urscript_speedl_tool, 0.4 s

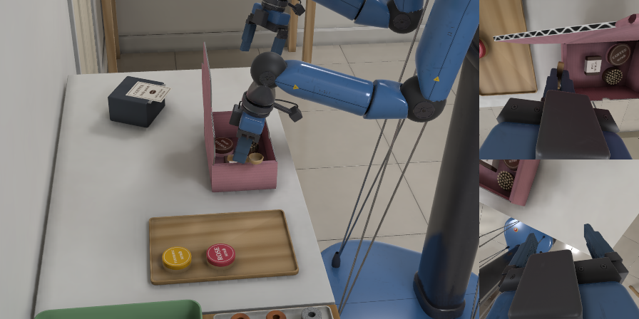R 65 915 1751, -26 93 -24, -68 0 73, 94. L 17 958 1351, -24 97 2, 12 1 99, 11. Base. Camera 1072, 1 58 81, 100 -2 0

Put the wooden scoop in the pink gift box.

speedl(in_tool([0.000, 0.000, 0.000, 0.00, 0.00, 0.00]), a=5) # right
rq_move(0) # right
speedl(in_tool([0.021, 0.122, 0.014, 0.11, 0.01, -0.49]), a=5) # left
rq_move(255) # left
set_base([0.000, 0.000, 0.000])
